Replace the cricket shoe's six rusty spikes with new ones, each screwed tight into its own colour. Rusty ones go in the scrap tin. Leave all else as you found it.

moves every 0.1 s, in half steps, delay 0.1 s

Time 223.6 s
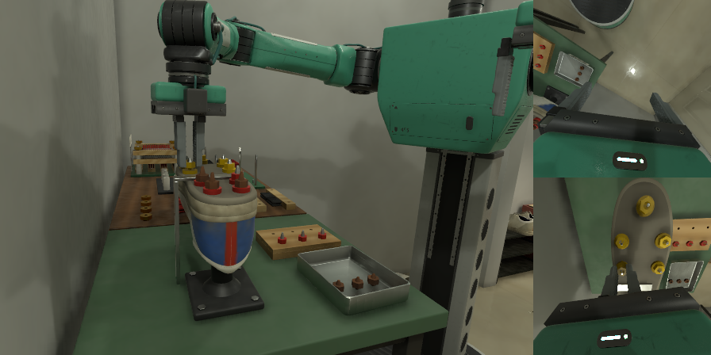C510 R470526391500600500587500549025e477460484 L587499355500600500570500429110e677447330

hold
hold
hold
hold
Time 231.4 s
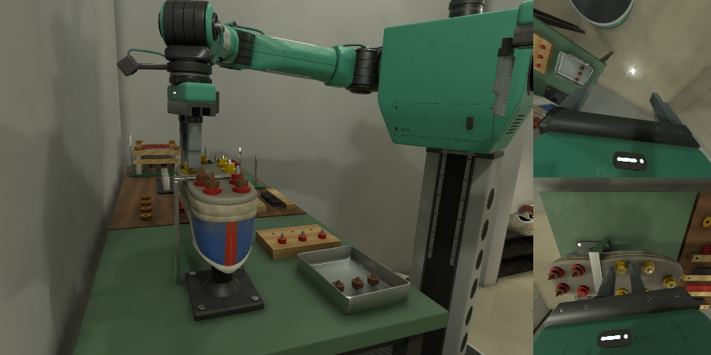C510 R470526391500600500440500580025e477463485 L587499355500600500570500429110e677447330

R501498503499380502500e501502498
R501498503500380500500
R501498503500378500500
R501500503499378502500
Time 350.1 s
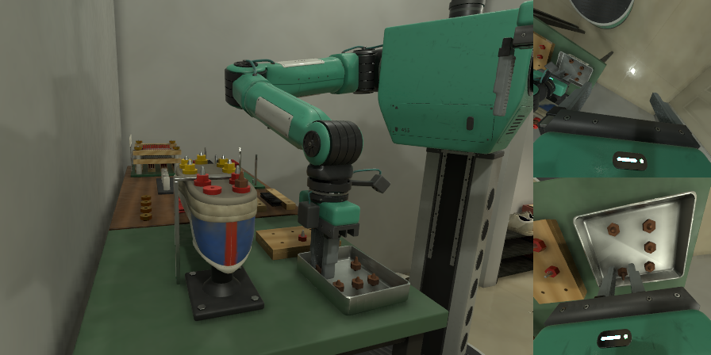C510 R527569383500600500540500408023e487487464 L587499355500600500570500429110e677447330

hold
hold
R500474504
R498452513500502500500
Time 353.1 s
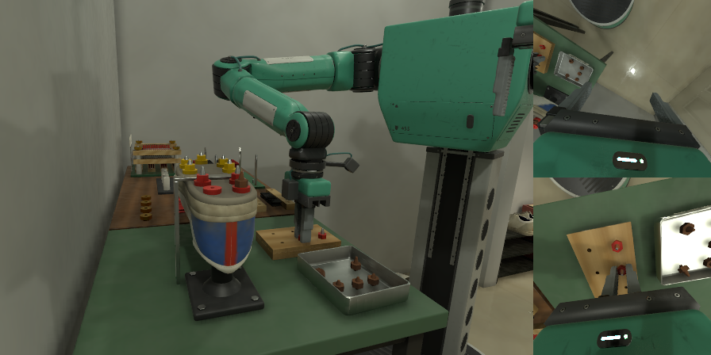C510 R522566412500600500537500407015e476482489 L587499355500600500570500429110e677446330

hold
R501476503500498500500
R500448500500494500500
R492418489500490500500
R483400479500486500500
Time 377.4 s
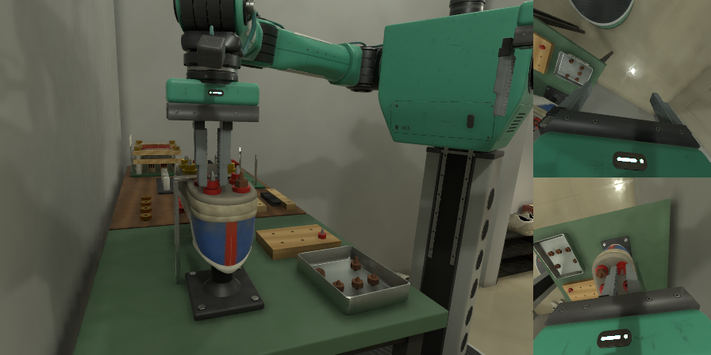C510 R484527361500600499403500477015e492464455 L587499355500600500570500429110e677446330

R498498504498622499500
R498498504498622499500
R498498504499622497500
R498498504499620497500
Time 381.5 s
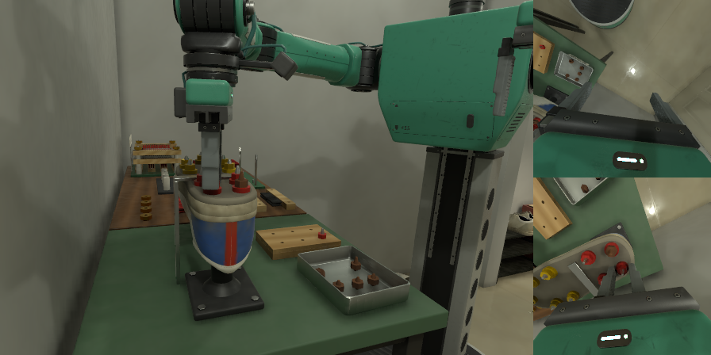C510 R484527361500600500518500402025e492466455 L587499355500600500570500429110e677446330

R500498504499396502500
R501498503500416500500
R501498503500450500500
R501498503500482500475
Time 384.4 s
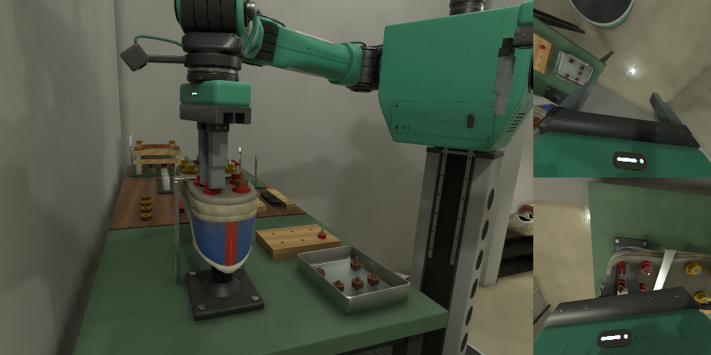C510 R484527361500600500449500586015e492463455 L587499355500600500570500429110e677446330

R498498504500544500500
R498498504500536500500
R498498504498532499500
R498498504498530499500
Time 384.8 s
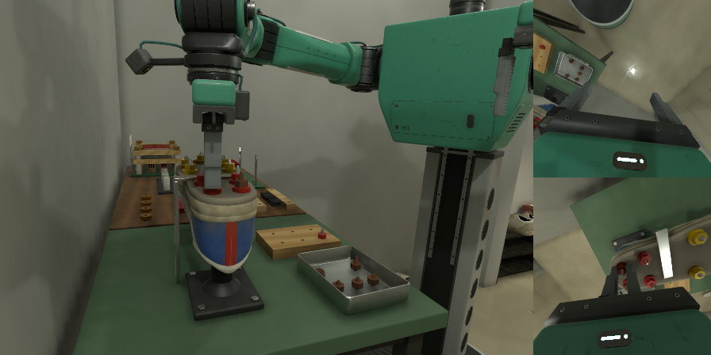C510 R484527361500600500484500599015e492463455 L587499355500600500570500429110e677446330

R498498504500532500500
R498498504500532500500
R498498504498532499500
R498498504500532500500
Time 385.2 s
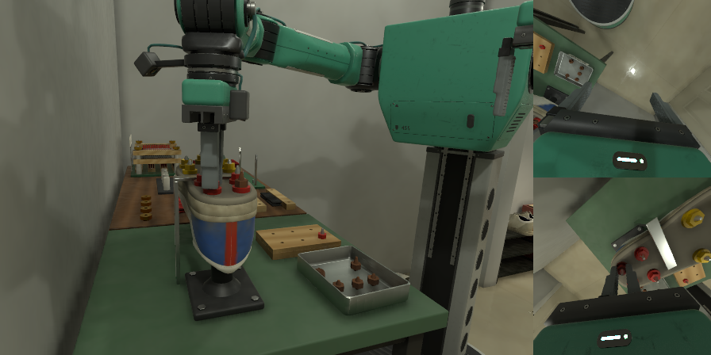C510 R484527361500600500507500600015e492463455 L587499355500600500570500429110e677446330

R498498504500532500500
R498498504498530499500
R498498504500522500500
R498498504500516500500
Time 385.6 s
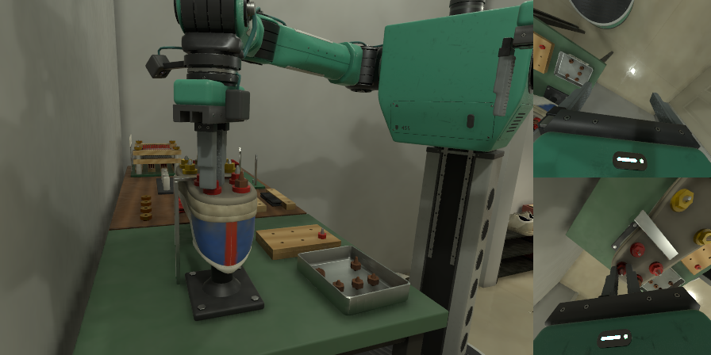C510 R484527361500600500530500595015e492462455 L587499355500600500570500429110e677446330

R500498504500500500500
hold
hold
hold
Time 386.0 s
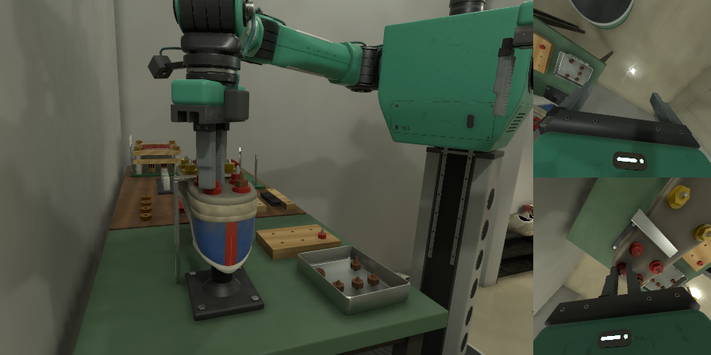C510 R484527361500600500533500595015e492462455 L587499355500600500570500429110e677446330

hold
R501498503500500500510
hold
hold
hold
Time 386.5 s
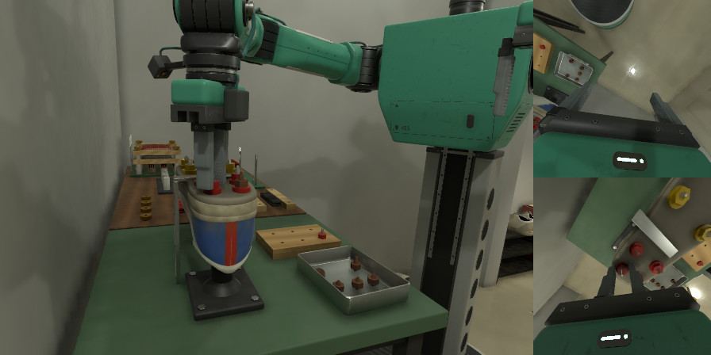C510 R484527361500600500533500595025e492462455 L587499355500600500570500429110e677446330

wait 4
R503480504500510500500
R510462507498522499500
R535462515498534499500
R555476524500540500503
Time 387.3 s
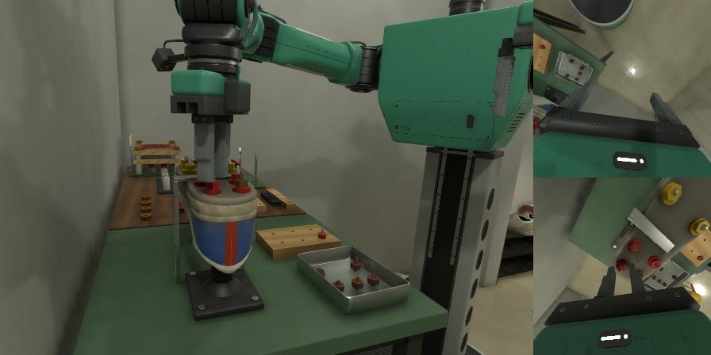C510 R485524361500600500540500592025e492460455 L587499355500600500570500429110e677446330

R548502521500536500500
R523524511500528500500
R507530503501516498500
R502520501
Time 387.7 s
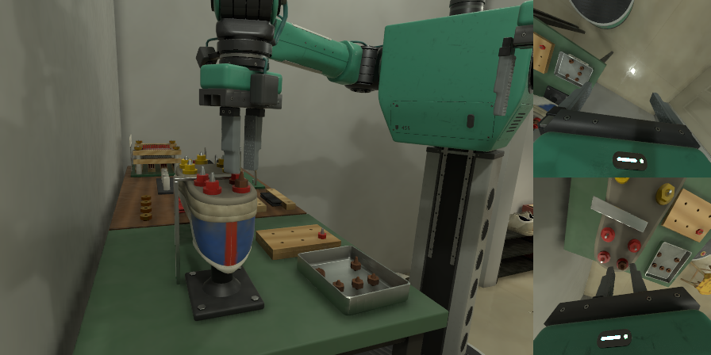C510 R494524365499600499562501578028e490458459 L587499355500600500570500429110e677446330

R501508503
hold
R500498504
hold
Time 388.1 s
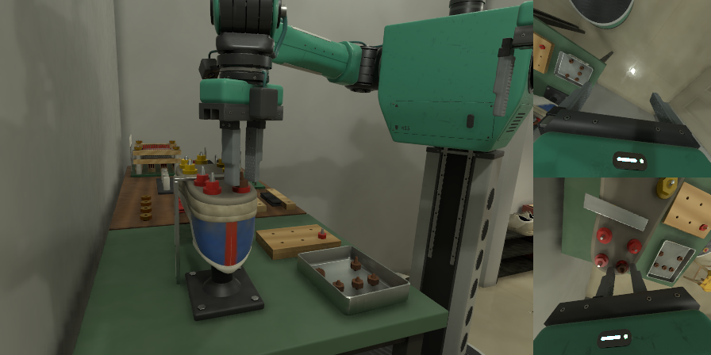C510 R494527365500600500564500577028e490460458 L587499355500600500570500429110e677446330

hold
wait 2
R500500504
R500504504500500500472
R498504504
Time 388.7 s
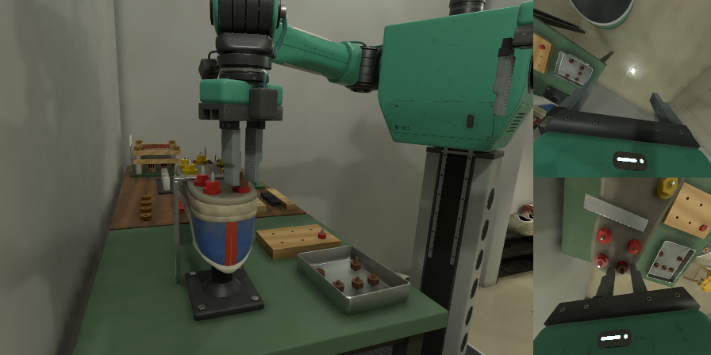C510 R494527365500600500564500577028e490460458 L587499355500600500570500429110e677446330

R498500504
hold
hold
hold
R500500504499478502500
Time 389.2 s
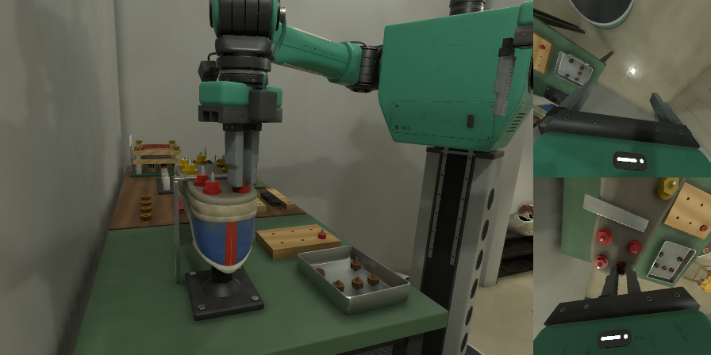C510 R494527365500600500564500577015e490460458 L587499355500600500570500429110e677446330

R500500504499450502500
R500500504502418501500
R500500504501392503500
R498500504499380502500
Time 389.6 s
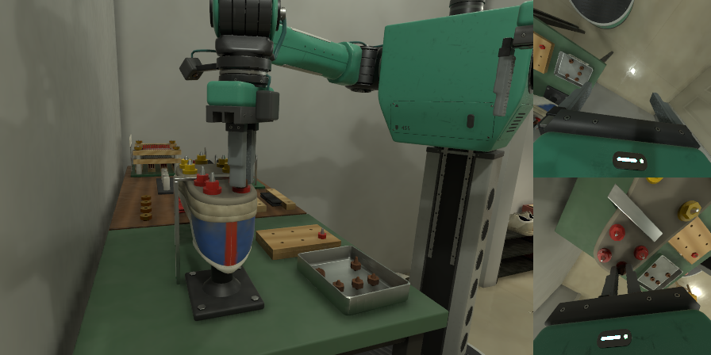C510 R494527365500600500525500597015e490461458 L587499355500600500570500429110e677446330

R498500504499378502500
R498500504499380502500
R498500504501378503500
R498500504501378503500
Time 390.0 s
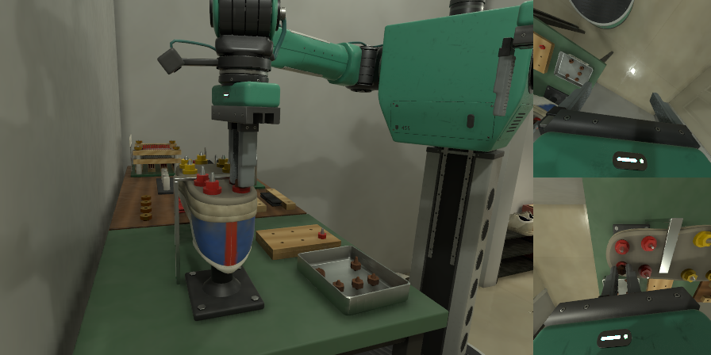C510 R494527365500600500439500579015e489463459 L587499355500600500570500429110e677446330

R498500504499380502500
R499500502499378502500
R499500502499378502500
R501500503499380502500
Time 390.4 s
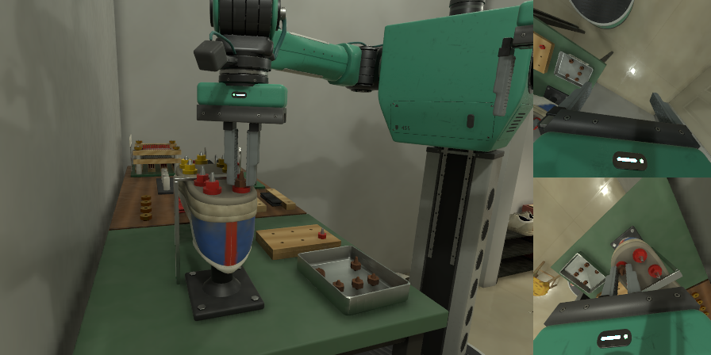C510 R494527365500600500400500501015e489464459 L587499355500600500570500429110e677446330

R501500503499380502500
R501500503499378502500e503502495
R501500503500378500500
R501500503500378500500
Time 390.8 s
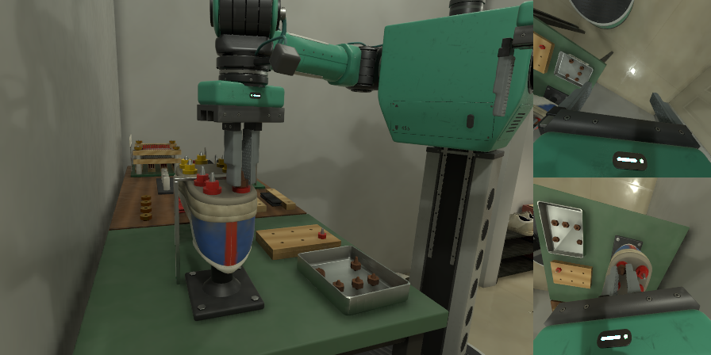C510 R494527365500600500436500423015e489465459 L587499355500600500570500429110e677446330

R501500503499378502500
R500500504499378502500
R500500504499378502500
R500500504500380500500
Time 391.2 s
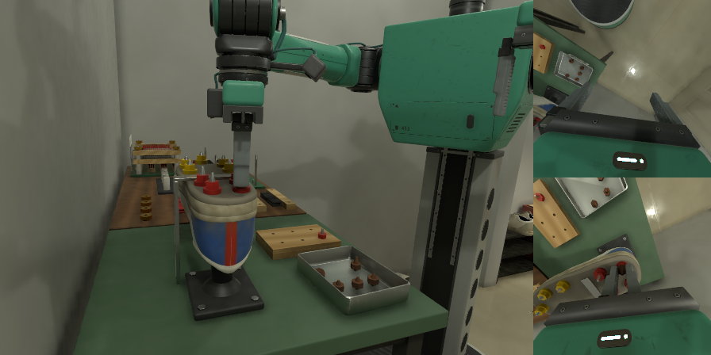C510 R494527365500600500521500402015e489466459 L587499355500600500570500429110e677446330

R500500504502382501500
R500500504499394502500
R500500504499414502510
R500500504500448500500
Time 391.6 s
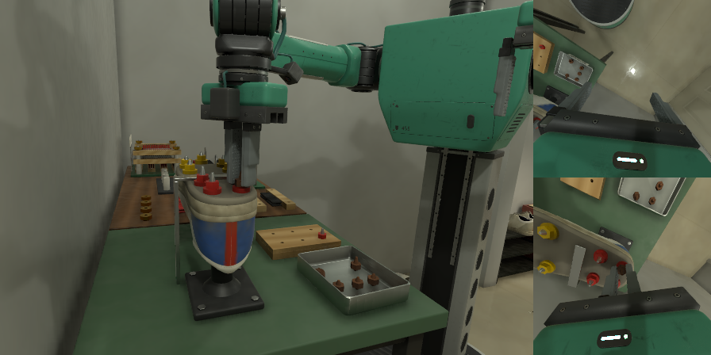C510 R494527365500600499585500448016e489467459 L587499355500600500570500429110e677446330

hold
hold
hold
hold
hold
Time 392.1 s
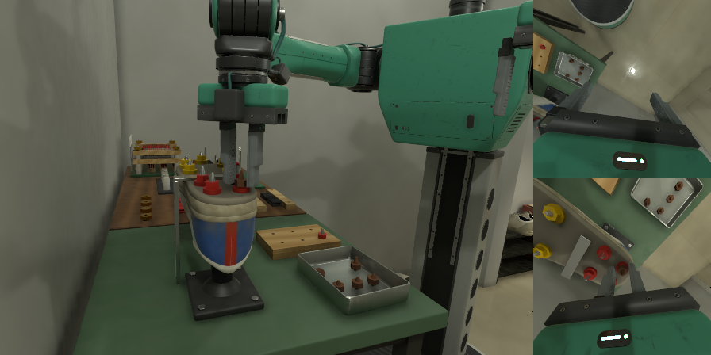C510 R494527365500600500592500461025e489467459 L587499355500600500570500429110e677446330

R501498503500550500500
R501498503500600500500
R501498503500620500500e504494495
R500498504498620499500
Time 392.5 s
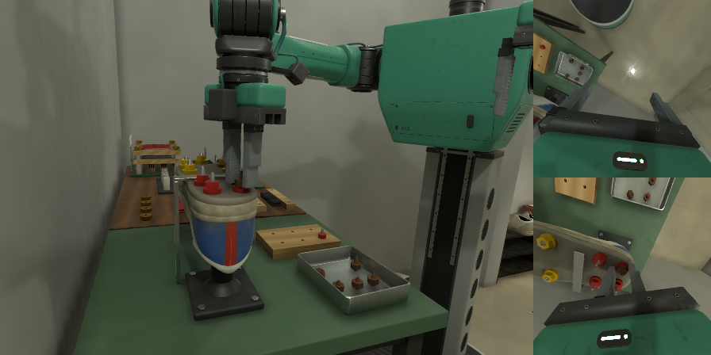C510 R494527365500600500565500424025e489467459 L587499355500600500570500429110e677446330

R501496503498620499500
R500498504498622499500
R501498503498622499500
R501498503499622497500
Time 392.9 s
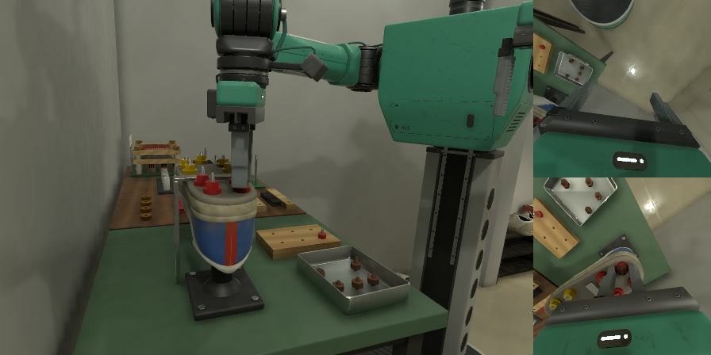C510 R494527365500600500481500402025e489466459 L587499355500600500570500429110e677446330

R501498503501622498500
R498498504500620500500e505492494
R498498504500620500500
R501496503498620499500
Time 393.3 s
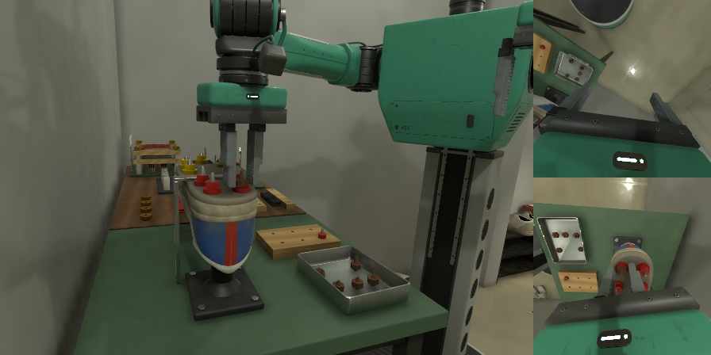C510 R494527365500600500411500453025e489465459 L587499355500600500570500429110e677446330

R501498503498620499500
R500498504498622499500
R500498504498622499500
R501498503500622500500
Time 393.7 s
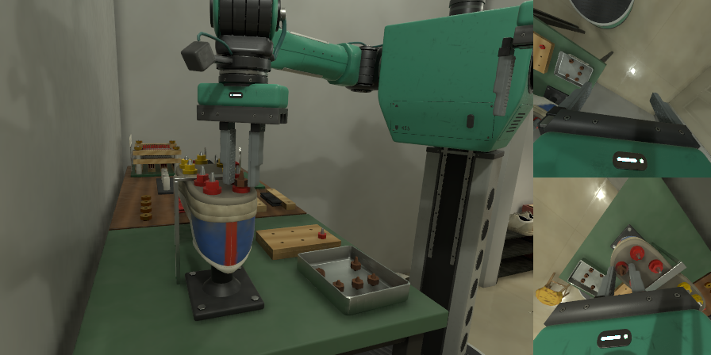C510 R494527365500600500408500540025e489464459 L587499355500600500570500429110e677446330

R501498503501620498500
R501498503499620497500
R501498503498620499500e504490495
R500498504500622500500
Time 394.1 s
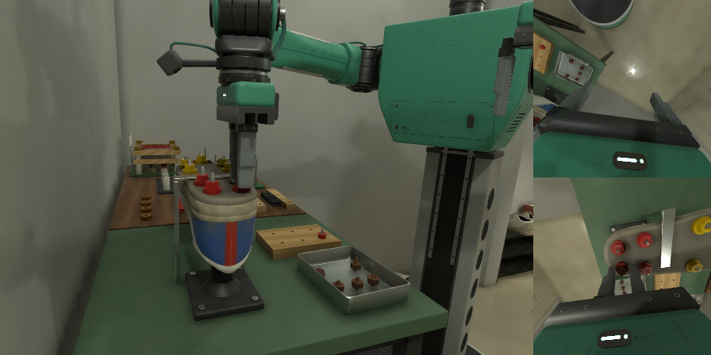C510 R494527365500600500474500597025e489463459 L587499355500600500570500429110e677446330

R501496503500622500500
R501498503498618499500
R501498503498604499500
R500498504501586498500
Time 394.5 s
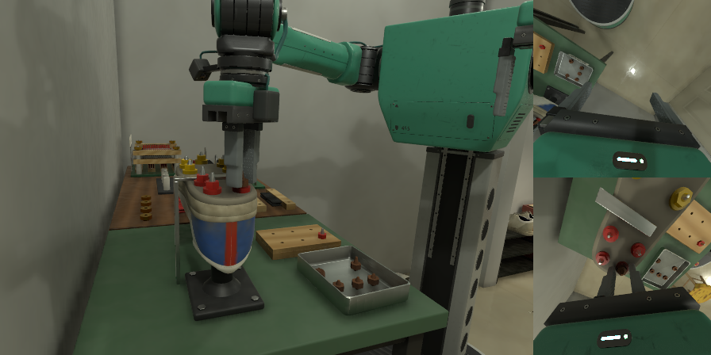C510 R494527365499600499557501582025e490460459 L587499355500600500570500429110e677446330

R501498503501550498500
R501498503500518500475
hold
hold
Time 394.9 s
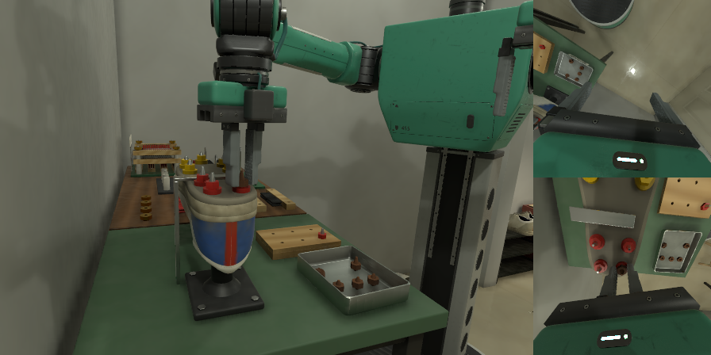C510 R494527365500600500580500560016e490460458 L587499355500600500570500429110e677446330

R500498504
hold
hold
hold
R500498504500450500500
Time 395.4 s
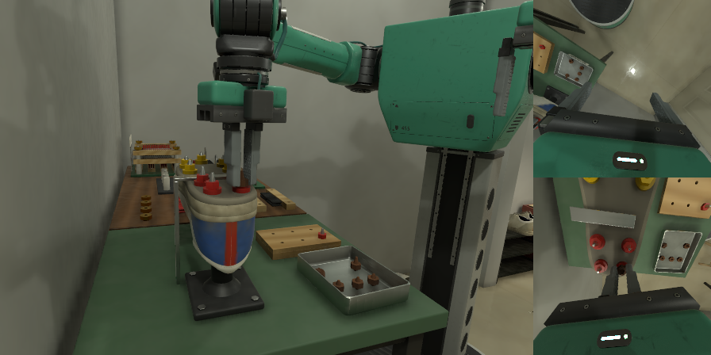C510 R494527365500600500580500560015e490460458 L587499355500600500570500429110e677446330

R500498504500400500500
R500498504500380500500
R500498504499380502500
R500498504499378502500
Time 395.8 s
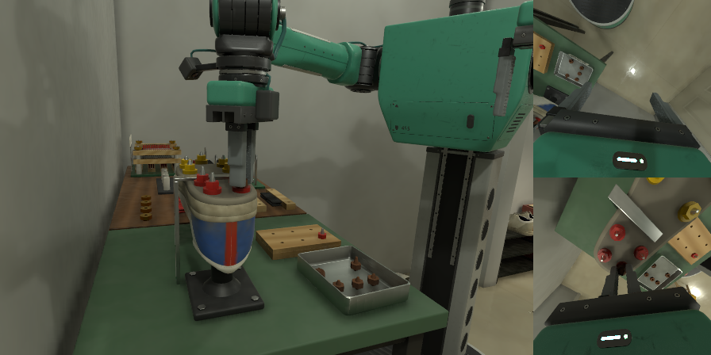C510 R494527365500600500523500597015e490461458 L587499355500600500570500429110e677446330

R500498504499378502500
R500498504499380502500
R500498504501380503500
R500498504501378503500
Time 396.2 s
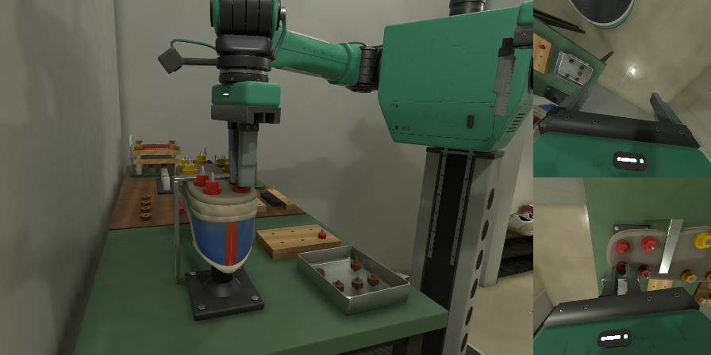C510 R494527365500600500438500579015e489463459 L587499355500600500570500429110e677446330

R500498504500378500500
R500498504500380500500e503500493
R500498504499380502500
R500498504499380502500
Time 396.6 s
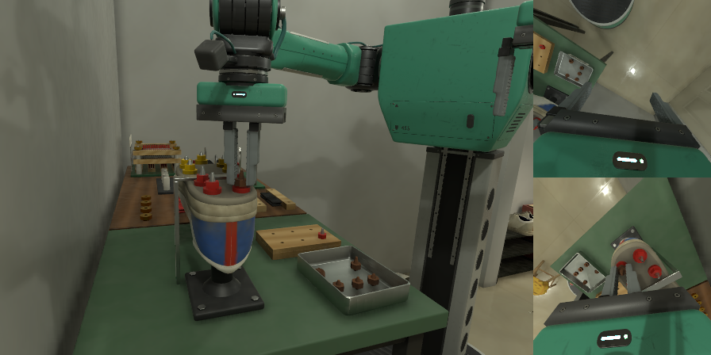C510 R494527365500600500400500501015e489464459 L587499355500600500570500429110e677446330

R500498504502378501500
R500498504501378503500
R500498504499378502500
R500498504500378500500
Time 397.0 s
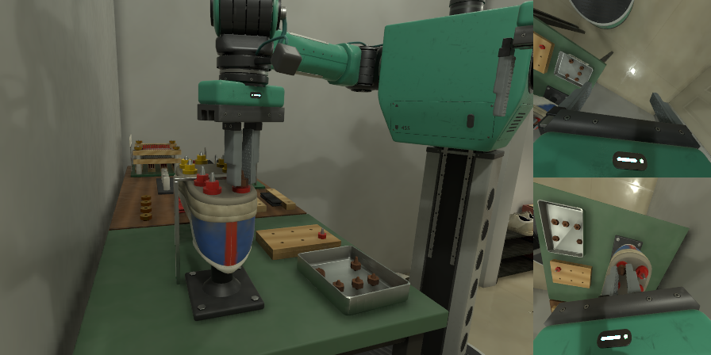C510 R494527365500600500437500422015e489464459 L587499355500600500570500429110e677446330

R500498504502380501500
R500498504501380503500
R500498504499378502500
R500498504499378502500
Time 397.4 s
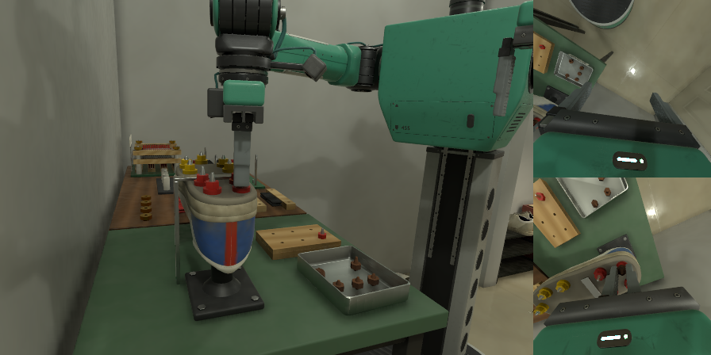C510 R494527365500600500521500402015e489466459 L587499355500600500570500429110e677446330

R500498504501380503500
R500498504502394501500
R500498504500414500510
R500498504500450500500
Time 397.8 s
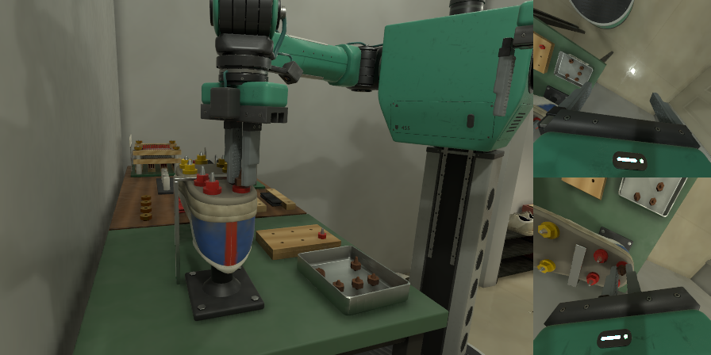C510 R494527365500600500586500449015e489467459 L587499355500600500570500429110e677446330

R500498504499482502500
hold
hold
hold
R501498503501550498500
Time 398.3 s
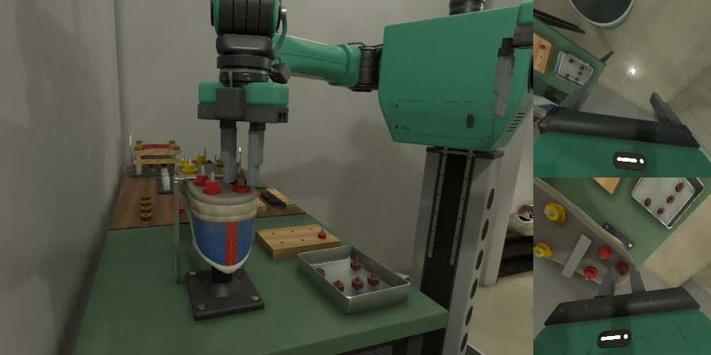C510 R494527365500600500593500463025e489467459 L587499355500600500570500429110e677446330

R501498503501600498500
R501498503498620499500
R500498504498620499500e502492496
R500498504498622499500
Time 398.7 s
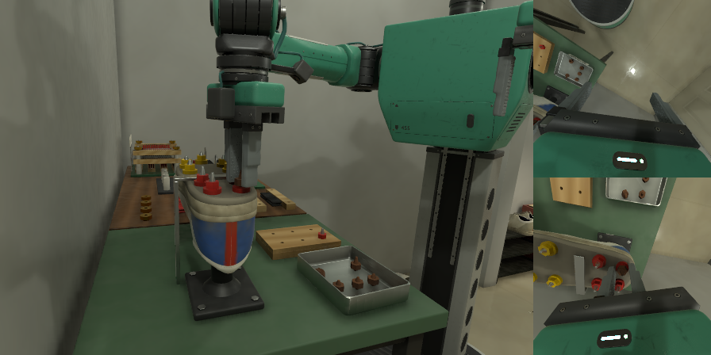C510 R494527365500600500557500418025e489467459 L587499355500600500570500429110e677446330

R501496503498622499500
R501498503500620500500
R499498502501620498500
R501498503499622497500
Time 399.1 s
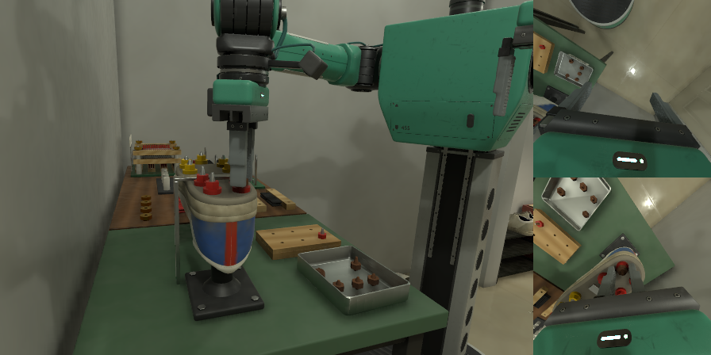C510 R494527365499600500472500404025e489465459 L587499355500600500570500429110e677446330

R500498504498622499500
R500498504498620499500
R501498503498620499500
R501498503500622500500
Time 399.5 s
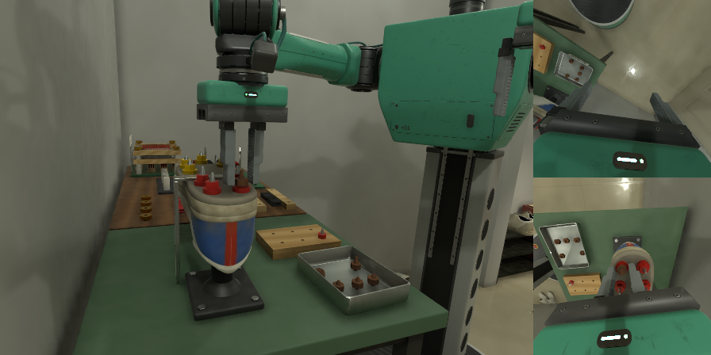C510 R494527365500600500407500462025e489465459 L587499355500600500570500429110e677446330

R501498503500622500500
R501498503498622499500e504490495
R500498504498620499500
R498496504499620497500
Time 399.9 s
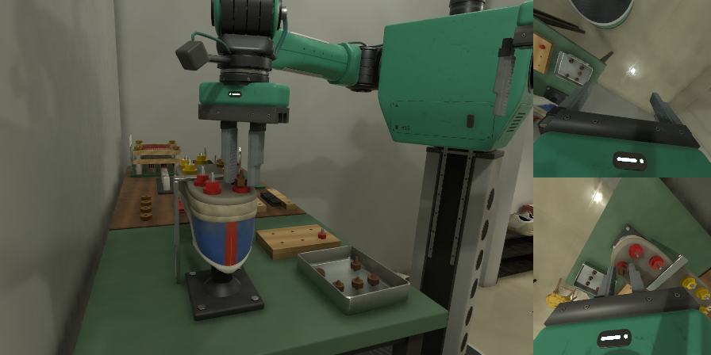C510 R494527365500600500413500549025e489463459 L587499355500600500570500429110e677446330

R501498503499620497500
R501498503500622500500
R501498503500622500500
R501498503498620499500
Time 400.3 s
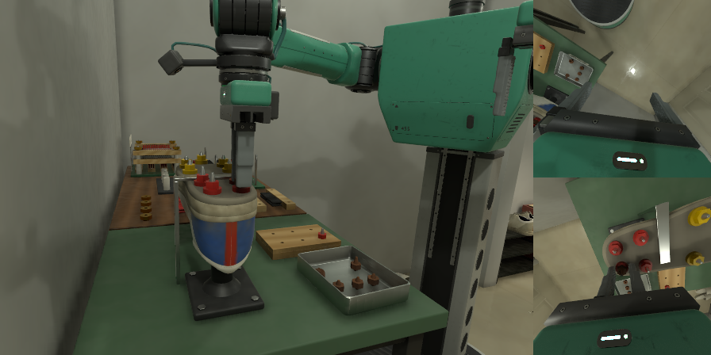C510 R494527365500600500484500599025e490461459 L587499355500600500570500429110e677446330

R500498504499618497500
R500498504501604498500
R499498502500586500500
R501498503500550500500
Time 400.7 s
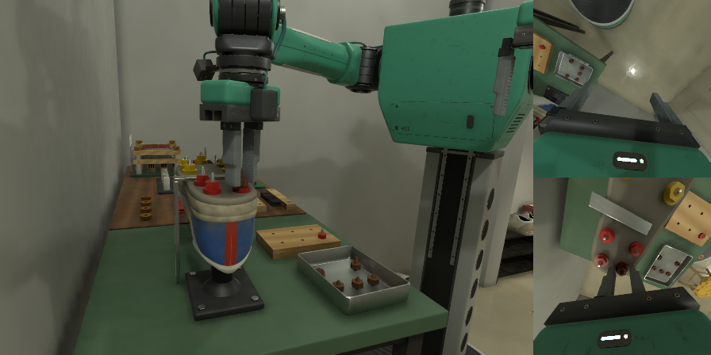C510 R494527365500600500564500577025e490460459 L587499355500600500570500429110e677446330

R500496504500516500475
R500498504500502500500
hold
hold
